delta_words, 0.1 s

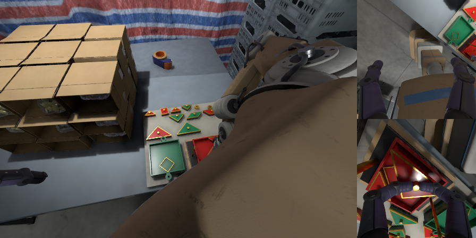R 164 615 215, -1 100 1, -68 0 -73, 8, tips 0 -13 129, 0 11 130. L -264 227 -8, 0 100 0, 67 0 74, 126, tips 0 75 146, 0 -74 147. Base. Head -48 56. Camera 708, 0 83 56, 100 0 0

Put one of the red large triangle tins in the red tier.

R right 2 down 7 near 6 tipaway 0 close 8t500506497i500491495 L right 0 tipaway 0 B500500500
